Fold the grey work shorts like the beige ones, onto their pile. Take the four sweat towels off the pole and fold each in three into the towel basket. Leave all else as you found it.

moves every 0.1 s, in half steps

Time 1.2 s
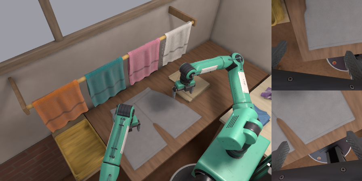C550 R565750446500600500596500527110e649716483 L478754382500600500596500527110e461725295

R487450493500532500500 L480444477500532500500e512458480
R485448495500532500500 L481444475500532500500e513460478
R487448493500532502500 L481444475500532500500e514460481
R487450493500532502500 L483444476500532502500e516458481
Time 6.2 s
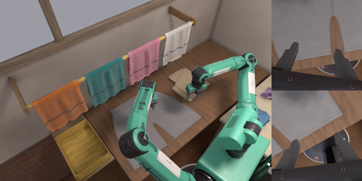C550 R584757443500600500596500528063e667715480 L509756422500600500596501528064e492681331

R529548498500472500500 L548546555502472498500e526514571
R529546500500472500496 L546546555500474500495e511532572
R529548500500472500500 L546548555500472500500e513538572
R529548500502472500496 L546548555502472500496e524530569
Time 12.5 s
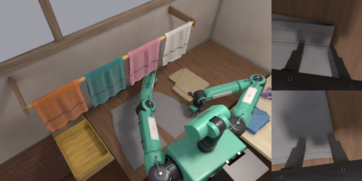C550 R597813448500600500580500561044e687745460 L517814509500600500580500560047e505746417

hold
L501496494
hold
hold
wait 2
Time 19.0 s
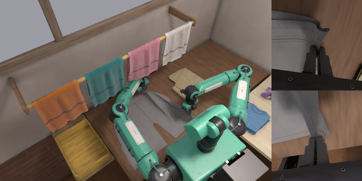C550 R581793436507599491580500560002e664732473 L507803500527594520575467557005e465734401

R471476475 L483486484511500488500
R469478473497500497500 L481484484509500486500
R469480473 L481486484509500486500
R467482474497500497500 L481488484511500486500
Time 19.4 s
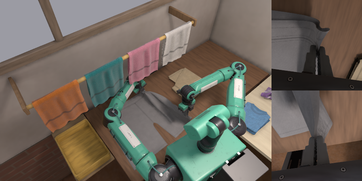C550 R575788431509599489580500560002e654729476 L503800497535590527571456555005e456736395

R467482473 L481488482511500486500
R465482472496500499500 L479488481511500486500
R464482470496500499500 L479490483509500486500
R464486470497500497500e443482506 L479490483509500486500e469516471
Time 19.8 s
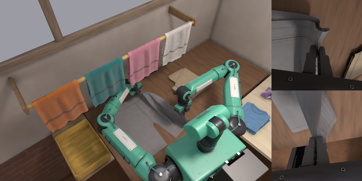C550 R567785426510598486580500560002e643726478 L499798494544583533566445551005e447739388

R464486470497500497500 L477490481509502488500
R462486469497500497500 L476488480511500488500
R460486469 L477492481511500486500
R460490469496500499500 L477492481511500486500
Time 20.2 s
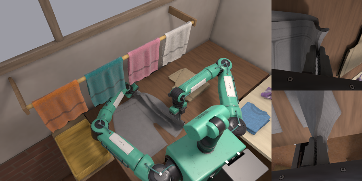C550 R559782419512598484580500560002e630722478 L494796490551576539561435546005e440742380

R462490467496500499500 L477494481509500488500
R460492467497500497500e438486495 L477492481506500491500
R460492467e438486493 L478494479
R460492467497500497500e442494494 L476494479
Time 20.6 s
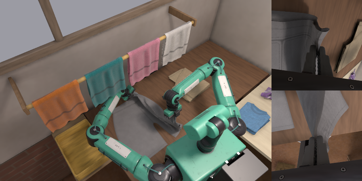C550 R550780413514597482580500560002e617720478 L489795486556571543556430543005e435746374

R460494467 L476494480
R458496467496500499500 L476494480
R462496467496500499500 L477496481
R478498479
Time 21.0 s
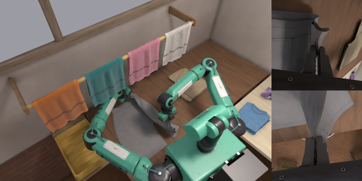C550 R542780406516597479580500560002e605719476 L483795482556571543557430543005e432746369

R493498492 L499498496
hold
hold
hold
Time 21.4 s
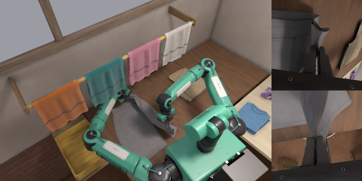C550 R541780405516597479580500560002e604719475 L483795482556571542557430543005e432746368

hold
L502496500
R504500499 L502498502
hold
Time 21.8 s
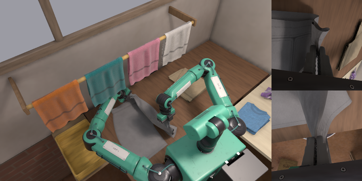C550 R541780405515597479580500560002e604720475 L483795482556571542557430543005e432746369

L502498500500500498500
hold
hold
hold
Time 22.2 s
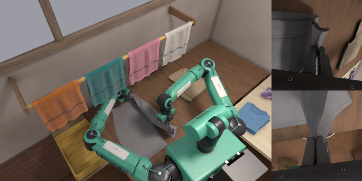C550 R541780405515597479580500560002e604720476 L483795482557571542556429543005e432747369

hold
hold
hold
R484496488 L494494491502500500500
R469494475502500498500 L485492483
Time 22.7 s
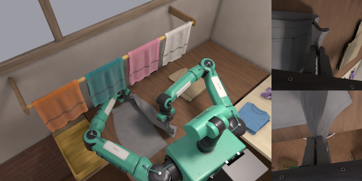C550 R540780405515597479580501560002e602720475 L483795482557571543556429543005e431747368

R460496467e446490482 L478494479
R460498467e450494483 L477498481e493498486
R464500470e454498484 L479498483
R464502470e454502484 L479498483
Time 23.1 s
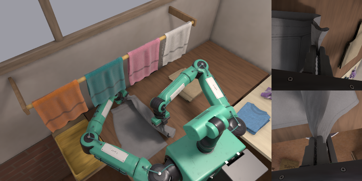C550 R531779398516597480580499560002e591718471 L477794478557570543556429543005e429746364

R463504472e455502482 L479500481
R464506470e457504483 L479500481
R465506470e459508483 L481500484
R465506472e459506481 L481502484
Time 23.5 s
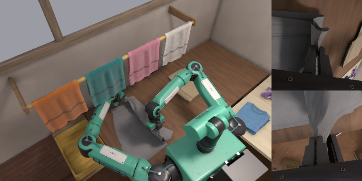C550 R523781392516597480580499560002e581718466 L473795474557570543556429543005e427747360

R465506472 L481502484
R465508472 L481502484
R467510473 L481504484
R469510473 L481504484
